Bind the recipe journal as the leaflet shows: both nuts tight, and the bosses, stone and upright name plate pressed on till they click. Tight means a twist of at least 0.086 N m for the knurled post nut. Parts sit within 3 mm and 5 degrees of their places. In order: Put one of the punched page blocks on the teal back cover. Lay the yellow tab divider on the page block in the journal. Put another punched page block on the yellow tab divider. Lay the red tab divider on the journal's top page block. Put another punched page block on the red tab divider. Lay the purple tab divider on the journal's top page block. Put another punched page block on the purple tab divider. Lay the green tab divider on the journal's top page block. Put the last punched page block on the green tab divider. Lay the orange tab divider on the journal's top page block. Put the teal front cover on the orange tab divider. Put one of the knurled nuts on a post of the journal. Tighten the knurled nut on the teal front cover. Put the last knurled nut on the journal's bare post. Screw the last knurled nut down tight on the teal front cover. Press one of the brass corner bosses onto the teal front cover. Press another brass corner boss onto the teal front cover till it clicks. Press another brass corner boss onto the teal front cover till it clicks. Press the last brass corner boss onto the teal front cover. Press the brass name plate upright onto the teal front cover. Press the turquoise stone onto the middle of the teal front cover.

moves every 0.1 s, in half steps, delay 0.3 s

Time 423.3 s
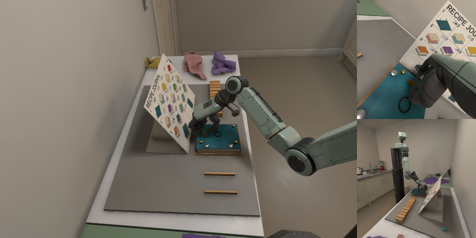C542 R512686436497600500400497505013t522533629i523579631m508552590r486549580e589655371

R544474453500532497500
R544474453498534499500
R545474451498534499500
R545474451498534496500
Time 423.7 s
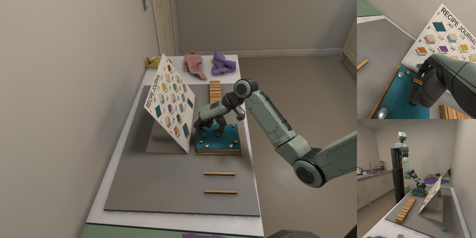C542 R519681429498600501403498523013t522533629i523579631m508552590r486549580e595660362

R547472453498534496500
R545472451498532499500
R543476455498530499500
R539478459498528496500
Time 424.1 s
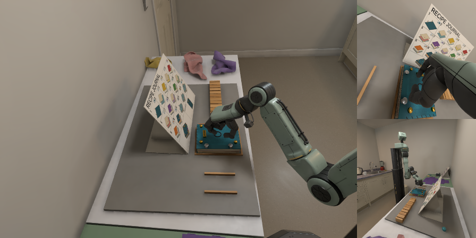C542 R529675419499600501412498547013t522533629i523579631m508552590r486549580e602664349

R529482469498522496500
R520488480498516499500
R510496490
hold
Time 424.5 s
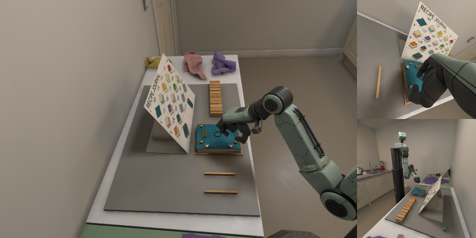C542 R539669409499600500425499567013t522533629i523579631m508552590r486549580e608666340

hold
hold
B500500501
B500500504
